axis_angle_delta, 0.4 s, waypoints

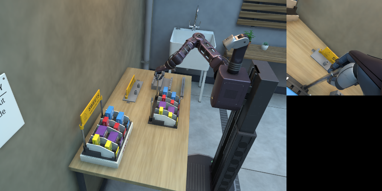R 483 -170 192, 9 -5 -99, 100 1 9, 4, tips 13 30 104, 21 48 106, 5 45 105, -8 33 52, -17 32 47. Base. Camera 343 1122 965, 15 -80 -58, -98 -21 4

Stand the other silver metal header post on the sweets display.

position: 0.0 0.0 -0.8; rotation: 0.14 0.97 -0.18 0.7; gripper: 0.0; thumb: 0.1 0.9 -0.2; index: -0.1 -0.5 -0.1; middle: 0.0 -0.2 -0.1; ring: 0.0 0.0 0.0; little: 0.1 0.0 0.0
base: 0.0 0.0 0.0
